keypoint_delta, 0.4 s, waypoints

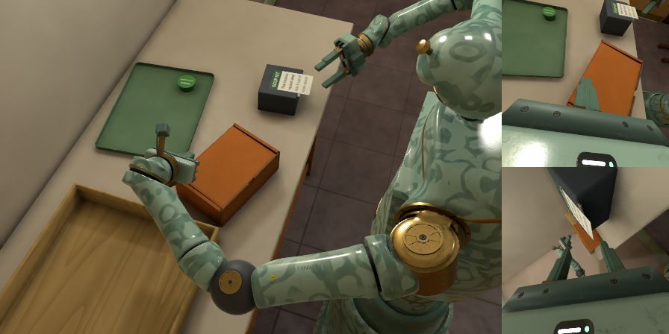R 205 963 997, -79 30 -54, 41 91 -10, 54. L -143 933 690, 29 64 71, 93 -1 -38, 0. Base. Camera 1071, 0 82 58, 100 0 0

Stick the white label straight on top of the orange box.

R466517504499497501498498500 L500500500 B500500500
